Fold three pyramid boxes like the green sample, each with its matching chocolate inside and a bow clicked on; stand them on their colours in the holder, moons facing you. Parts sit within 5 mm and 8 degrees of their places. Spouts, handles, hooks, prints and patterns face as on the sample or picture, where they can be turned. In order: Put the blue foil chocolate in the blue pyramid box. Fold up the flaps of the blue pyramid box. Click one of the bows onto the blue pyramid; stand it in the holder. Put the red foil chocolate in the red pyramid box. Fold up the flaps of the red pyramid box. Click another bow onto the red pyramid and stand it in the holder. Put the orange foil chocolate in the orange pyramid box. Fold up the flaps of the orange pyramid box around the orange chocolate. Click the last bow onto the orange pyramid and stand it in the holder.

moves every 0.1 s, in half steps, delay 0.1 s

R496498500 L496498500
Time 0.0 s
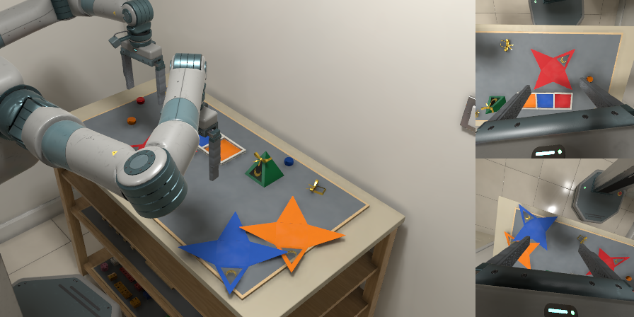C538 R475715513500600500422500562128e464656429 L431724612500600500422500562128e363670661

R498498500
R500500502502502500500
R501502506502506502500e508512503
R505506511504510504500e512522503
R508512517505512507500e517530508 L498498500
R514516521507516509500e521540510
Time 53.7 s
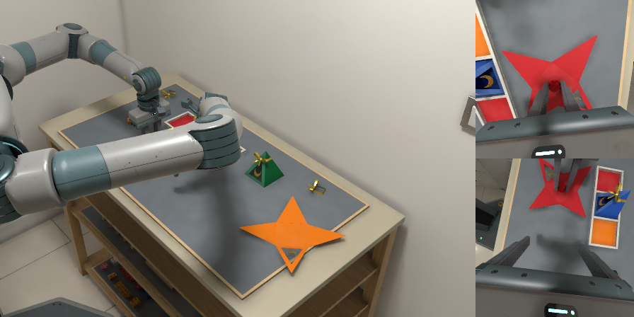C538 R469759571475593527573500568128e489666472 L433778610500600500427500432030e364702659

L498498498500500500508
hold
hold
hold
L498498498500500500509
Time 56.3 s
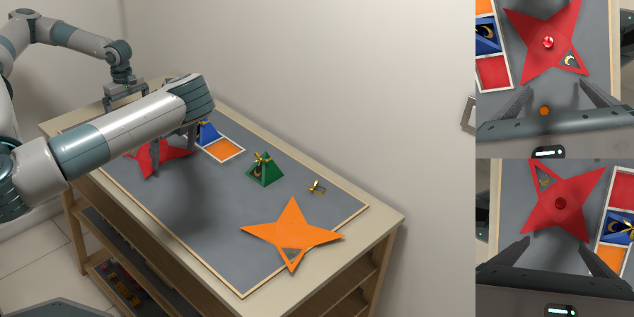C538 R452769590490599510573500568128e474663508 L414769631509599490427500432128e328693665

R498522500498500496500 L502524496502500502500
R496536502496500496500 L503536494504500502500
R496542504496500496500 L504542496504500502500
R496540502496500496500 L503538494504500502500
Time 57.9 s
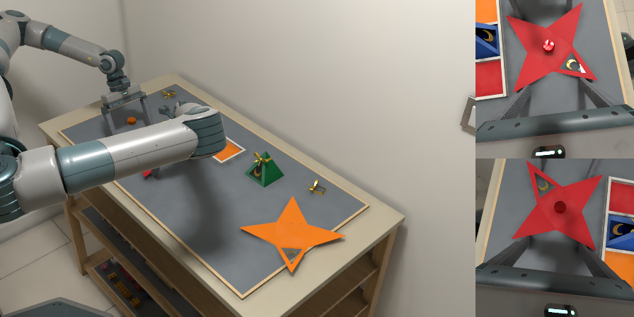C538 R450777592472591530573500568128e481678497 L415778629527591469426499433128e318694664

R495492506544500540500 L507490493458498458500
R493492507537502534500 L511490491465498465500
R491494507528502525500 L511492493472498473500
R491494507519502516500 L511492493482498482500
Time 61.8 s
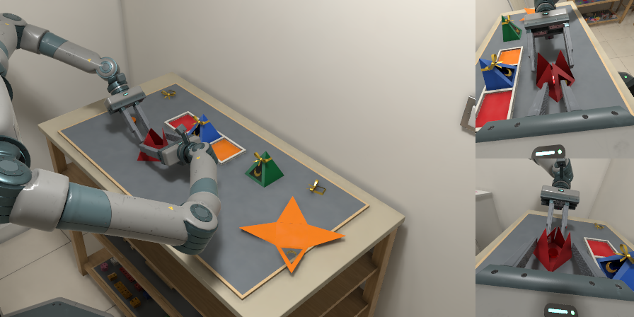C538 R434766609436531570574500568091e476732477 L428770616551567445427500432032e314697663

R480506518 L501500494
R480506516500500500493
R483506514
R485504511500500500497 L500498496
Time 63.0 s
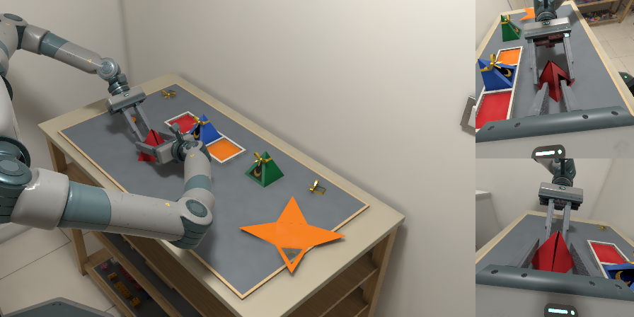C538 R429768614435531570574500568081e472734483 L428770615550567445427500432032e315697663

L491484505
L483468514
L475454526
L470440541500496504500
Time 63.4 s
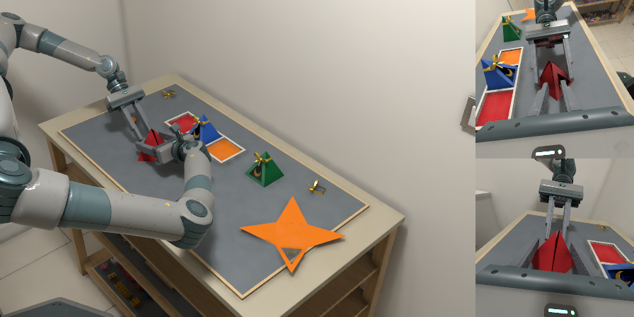C538 R429768614435531570574500568081e472734483 L427767617550567445427500432032e313696663

L468432557497488512500
L479436576493476527500
L491444592490462541504
L506462607489448555500e531484509
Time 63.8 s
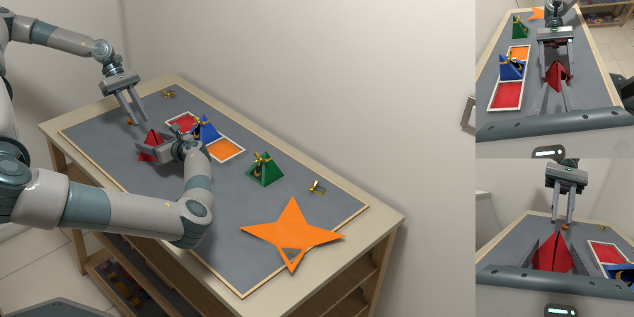C538 R429768614435531570574500568081e472734483 L423758627549570448432492427034e307691662

L517474616488436563500
L522486623490426565500
L524494625492422566506
L524500627494418564500
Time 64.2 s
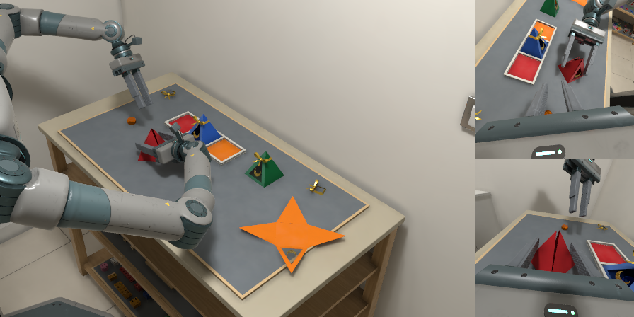C538 R430768614435531570574500568081e472734483 L425754645540581457467469411042e313689663

L524506627496416560500
L524512627501412556500
L524520625503410555500
L524526625507408551500
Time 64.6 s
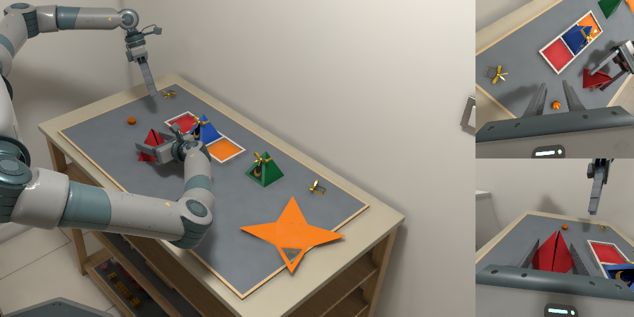C538 R429768614435531570574500568081e472734483 L429755666528591470521464409042e326689665

L524530625510408547500e609496496
L524536627514406544500e617494493
L524540625516406540500
L523542619521410534500
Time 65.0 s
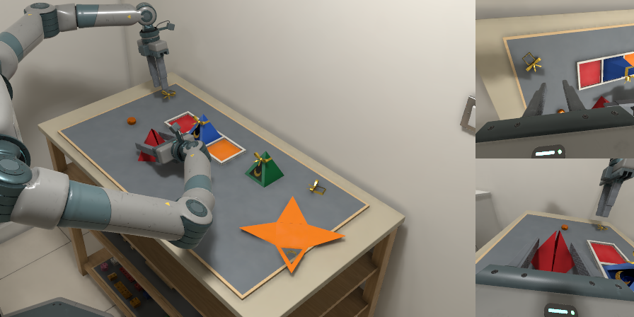C538 R429768614435531570574500568081e472734483 L433760686514598484570479432042e342688665

L520540608521418528500
L516534584520436522500
L510528559515454515500
L507516533511474509500
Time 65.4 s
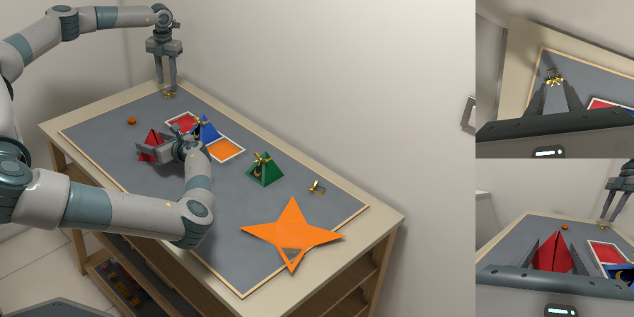C538 R429768614435531570574500568081e473734483 L436767702502600497594497467042e359689663

hold
L499502506
hold
L498498498
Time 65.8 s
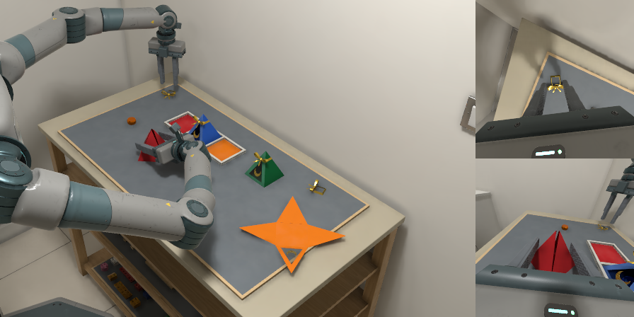C538 R429768614435531570574500568081e473734483 L437768706500600500597500475042e364690661

hold
L498500496
L500514496500504498500
L502528496500506498500
L504544496500508498500
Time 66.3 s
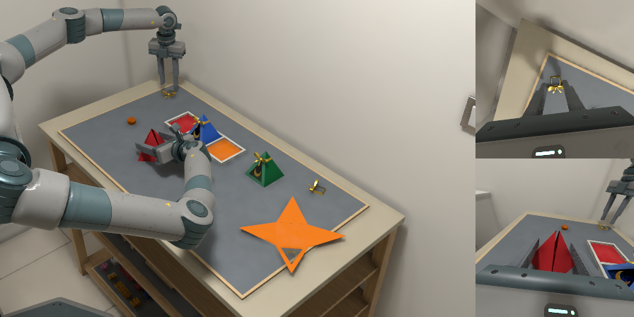C538 R429768614435531570574500568081e472734483 L437770706500600500596500474042e364690661

L502552496500506500500
L500546496
L498534496
hold
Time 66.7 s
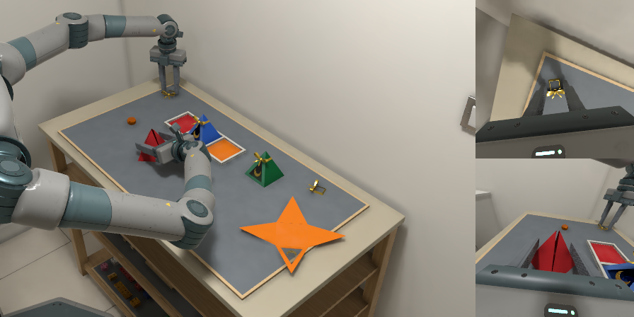C538 R429768614435531570574500568081e472734483 L437778706500600500596500471042e366694660

hold
hold
hold
hold
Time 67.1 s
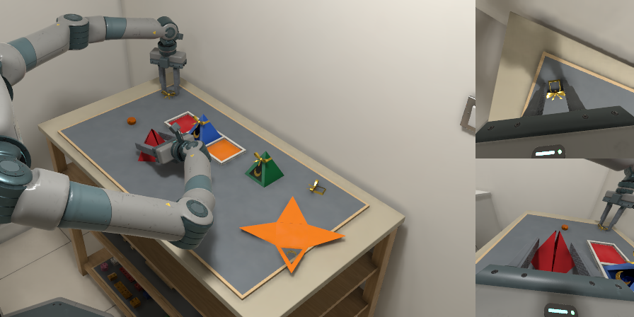C538 R429768614435531570574500568081e472734483 L437779706500600500596500471042e367695660

L498500496500500500486
hold
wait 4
L498492496
L498484496
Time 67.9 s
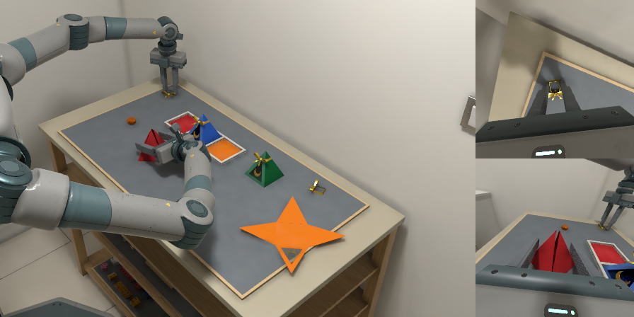C538 R429768614435531570574500568081e472734483 L437779706500600500596500471031e367695660

L499468488500504500500
L498454474500508500500
R498496496 L496444441500520500500
L495440409500530500500
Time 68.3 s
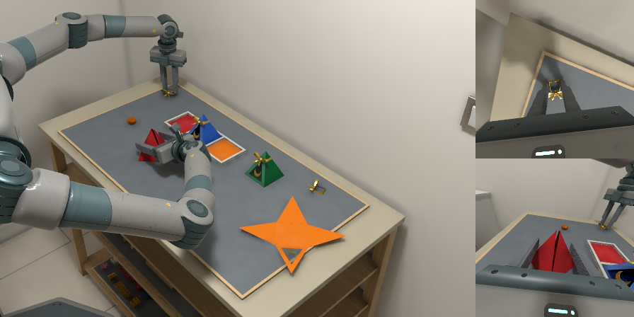C538 R429768614435531570574500568081e472734483 L438776704500600500595500469031e365693660

L492440373498542500500
L492440349498552500490
L492440332498558500500
L491442326498562500500
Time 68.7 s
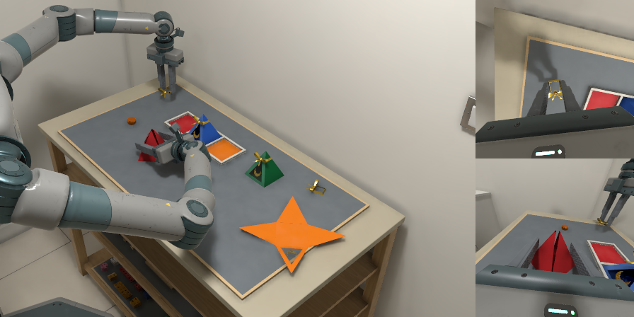C538 R429768614435531570573500568081e473734482 L437767688500600501587500451031e355689663

L491444324498564502500e488478503
L489446322498566502500e504476500
L491448322498570502500
L491450320498574502500
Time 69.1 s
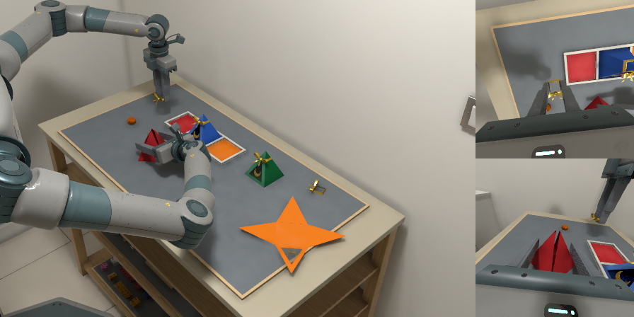C538 R429768614435531570574500568081e472734483 L436758661501600501566500424031e351685664

L491454320498580502500
L491460322498584502500
L490474330498578502500
L491488344498568502500e570494483
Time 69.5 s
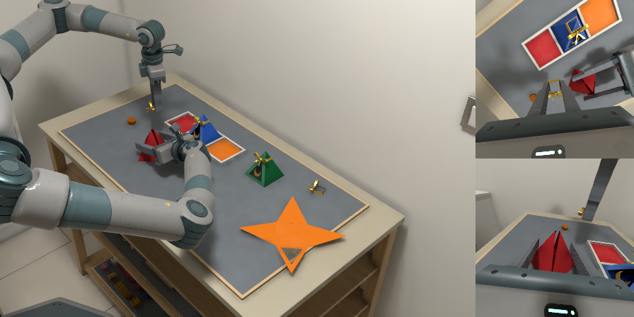C538 R429768614435531570573500568081e472734483 L435751633500600501529501404031e355682664

L494502377498550502500
L496508413498532500500
L497508449
hold
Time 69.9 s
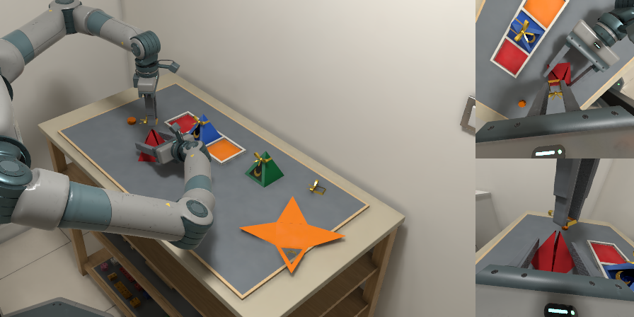C538 R429768614435531570573500568081e472734483 L434751613500600500498500400031e365682661

hold
hold
hold
L501502494
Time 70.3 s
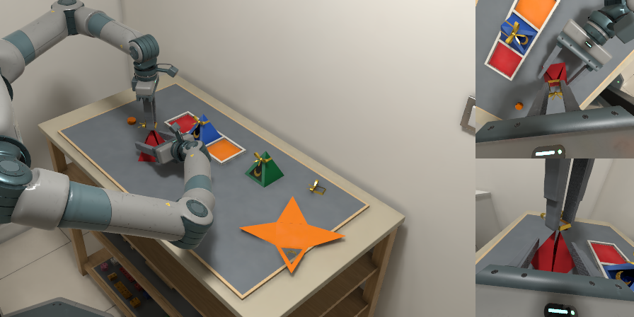C538 R429768614435531570573500568081e472734483 L434751610500600500495500400031e366682661

L501508494
L499518492
L499526494
L499532494
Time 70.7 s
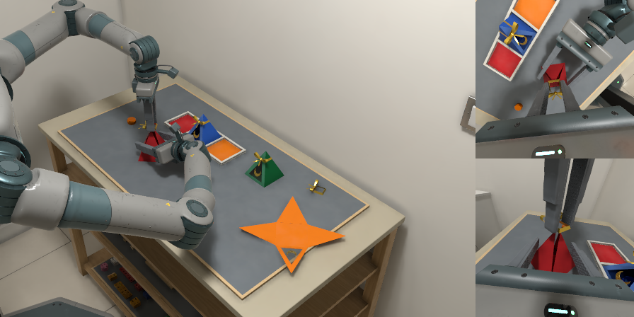C538 R429768614435531570574500568081e472734483 L434753609500600500495500400031e366683661

L498532496
L498530498
L498526500
L498522500
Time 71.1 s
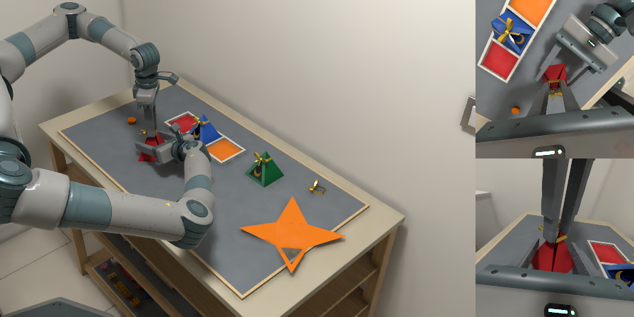C538 R429768614435531570574500568081e472734483 L434758609500600500495500400031e367686661

R498498498500500500513 L498516500
L498514500
R500496496500500500514 L498512500
R507492487 L498510498
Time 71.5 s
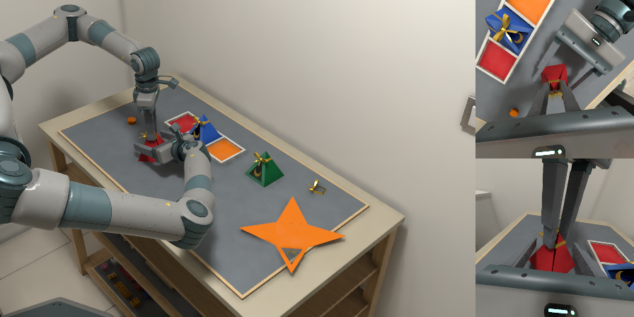C538 R429768614435531570574500568094e472734483 L434761609500600500495500400031e366688661

R518488476500500498508 L498510498
R534480459 L498510498
R548474444 L498512498
R558470435498500498500 L498514498
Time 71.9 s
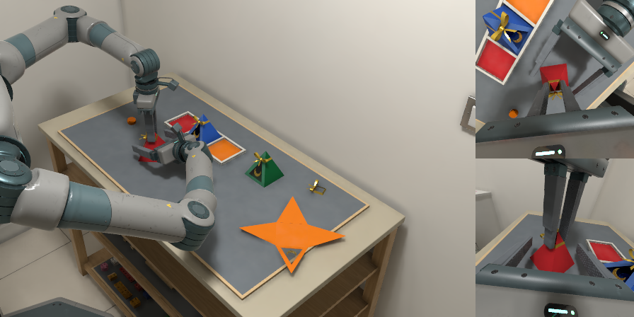C538 R432767611436531570574500568116e474733480 L434763609500600499495500400031e366688661

R563466432494500495500e536458439 L498516498
R565460430489500491500e546432442 L498516498
R563458428483500484500
R556462435482500482500
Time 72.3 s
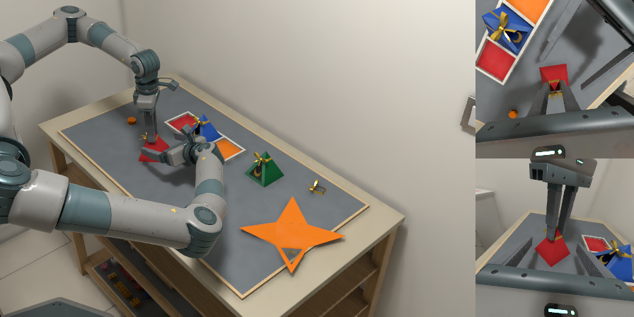C538 R441762601437534569574500567116e480727470 L434763609500600499495499400031e366689661

R545468448483500484500
R529480467
hold
hold
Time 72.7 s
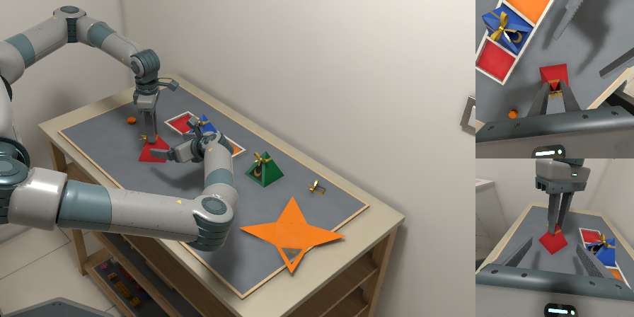C538 R449757592440546566574500567116e486714464 L434763609500600499496500400031e366689661

hold
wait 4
R500498502
hold
hold
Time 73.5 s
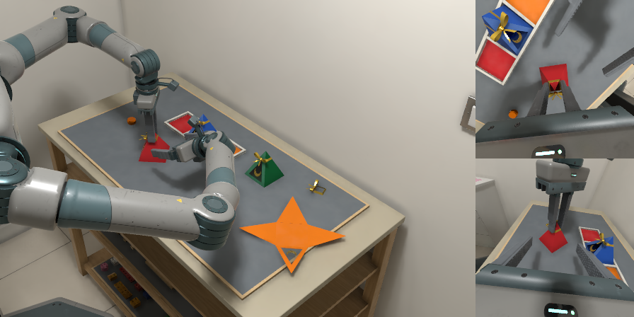C538 R450756592440546566574500567116e486713463 L434763609500600499496499400031e366689661

hold
L498512498
L498508498
L498500498
L498490496
L498476498502498500500
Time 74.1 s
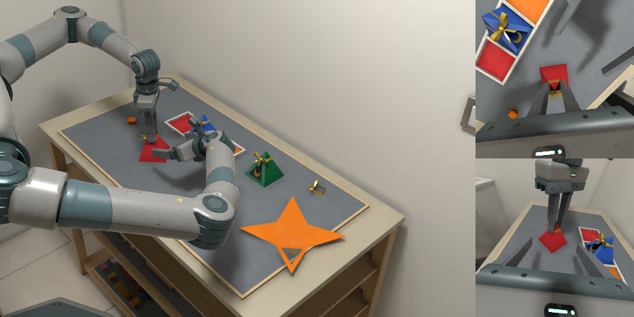C538 R450757592440546566574500567116e486713464 L434763609500600499496499400031e366689660

L498462500502496500500
L495450508502486500500
L492450517500474500500
L491452533500458500500
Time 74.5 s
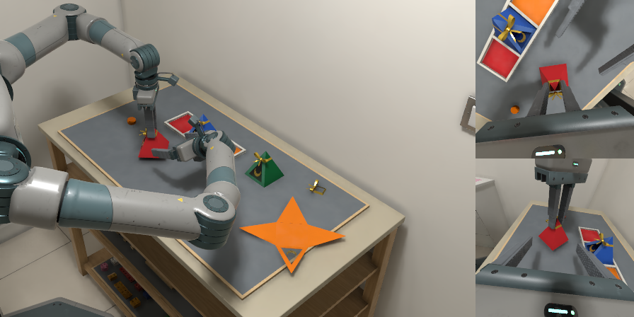C538 R450756592440546566574500567116e487713463 L434758610500600500500500400031e366687661

L489456547500444502500e471476509
L496462562500434502500e467478511
L507468573500430500500e471484507
L524478581502432500500e485490505
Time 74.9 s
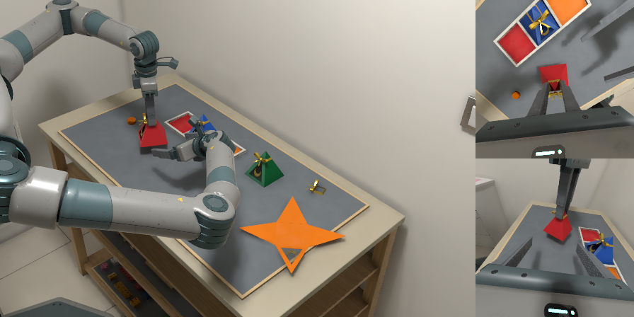C538 R450757592440546566574500567116e486713463 L433751618500600500529500404031e361683662

L540486588502436500500e500494500
L556496592502446500500
L565504593502458500500
L574512589502472498500
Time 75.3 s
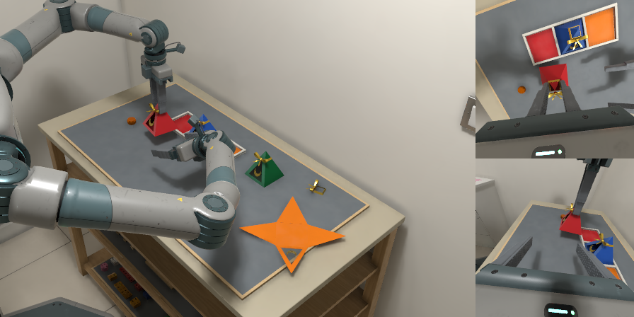C538 R450756592440546566574500567116e486713463 L439749632499600499560500420031e359681663

L578516586502484498500
L577518580
L572518571
L557516556
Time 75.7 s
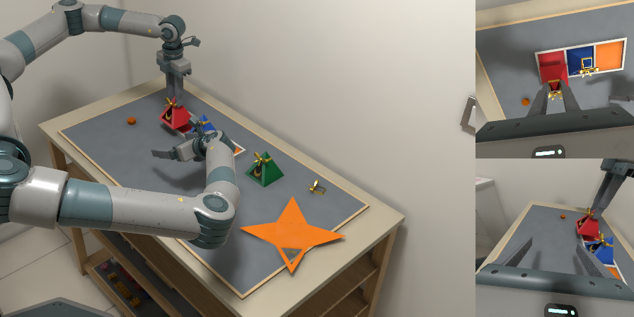C538 R450757592440546566574500567116e486713463 L451752646499600499567500426031e366683661

L541510538502500498500
L524504520
L511500507
hold
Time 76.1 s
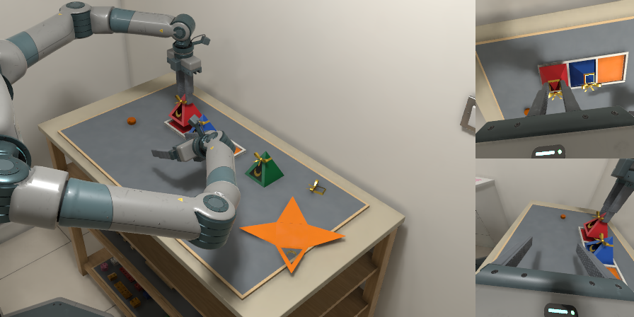C538 R450757592440546566574500567116e486713463 L458754653499600500568500426031e372684659

hold
hold
L496504496
L495510493
L491518491
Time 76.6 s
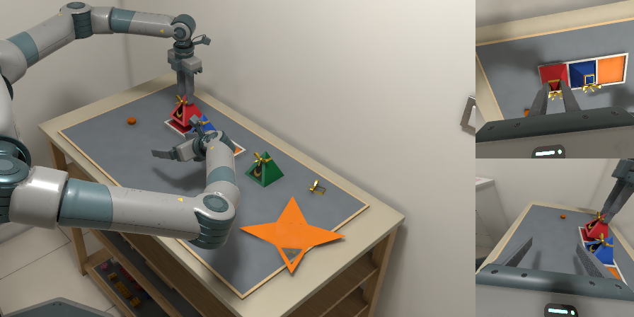C538 R450757592440546566574500567116e486713463 L458754653500600500568500426031e373684658

L491522491
L493522493
L494520495
L496518496
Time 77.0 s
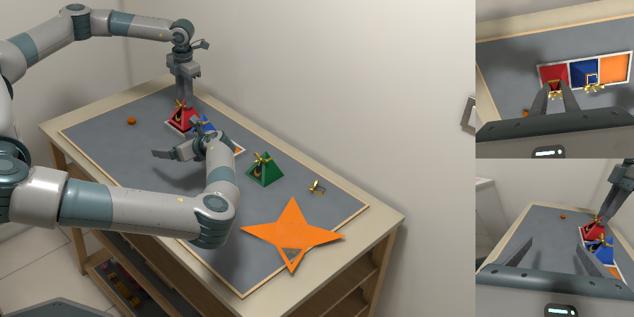C538 R450757592440546566574500567116e486713463 L457758652500600500567500426031e372686659

L498516496
L498512496
L500510498
hold
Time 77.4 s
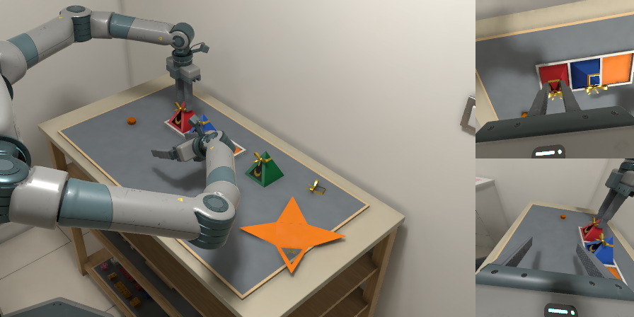C538 R450757592440546566574500567116e486713463 L457761652500600500567500426031e372687659

hold
hold
hold
L498498496500500500510
L498498496500500500507
